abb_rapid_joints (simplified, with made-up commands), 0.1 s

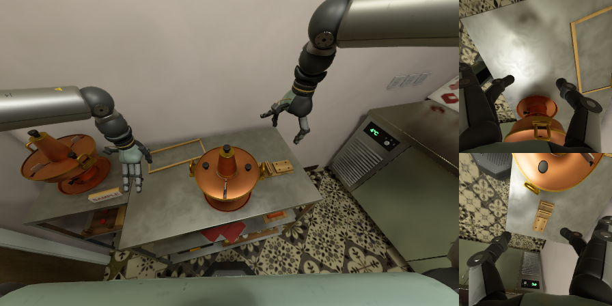R joints 134 33 -126 101 -72 33 121, 542 -210 370, 2 3 -100, 85 52 3, 84, tips 0 -52 145, 23 101 131, 0 50 147, -23 103 129. L joints 118 53 -129 106 -69 12 -45, 506 337 206, -1 -1 -100, 100 -7 -1, 71, tips 0 45 145, 23 -101 131, 0 -44 147, -23 -101 131. Torso joints 802. Base. Head -1 49. Camera 133 -2 725, 66 -2 -75, -2 -100 0
T_ROB_R: MoveAbsJ [134.1,32.8,-126.1,100.7,-71.6,33.4,120.8], v10, fine, tool0;
T_ROB_R: g_MoveTo 84.1;
T_ROB_R: Set_thumb [0.0,-51.7,145.0];
T_ROB_R: Set_index [23.0,100.5,131.1];
T_ROB_R: Set_middle [0.0,50.2,146.7];
T_ROB_R: Set_ring [-23.0,102.6,129.2];
T_ROB_L: MoveAbsJ [117.8,52.6,-129.3,105.8,-69.4,11.9,-44.7], v10, fine, tool0;
T_ROB_L: g_MoveTo 71.4;
T_ROB_L: Set_thumb [0.0,45.2,144.7];
T_ROB_L: Set_index [23.0,-100.8,130.8];
T_ROB_L: Set_middle [0.0,-43.9,146.6];
T_ROB_L: Set_ring [-23.0,-100.7,130.9];
Set_torso [801.5];
Set_base [0.0,0.0,0.0];
Set_head [-1.4,48.7];

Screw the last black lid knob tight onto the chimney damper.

T_ROB_R: MoveAbsJ [134.4,33.6,-126.9,100.4,-72.3,33.2,119.1], v100, fine, tool0;
T_ROB_R: g_MoveTo 84.7;
T_ROB_R: Set_thumb [0.0,-52.1,144.9];
T_ROB_R: Set_index [23.0,103.2,128.5];
T_ROB_R: Set_middle [0.0,50.0,146.6];
T_ROB_R: Set_ring [-23.0,101.8,129.6];
T_ROB_L: g_MoveTo 72.6;
T_ROB_L: Set_thumb [0.0,45.8,144.7];
T_ROB_L: Set_index [23.0,-103.2,128.5];
T_ROB_L: Set_middle [0.0,-44.7,146.5];
T_ROB_L: Set_ring [-23.0,-102.7,129.3];
Set_base [0.1,-0.1,0.0];
Set_head [-1.3,48.7];
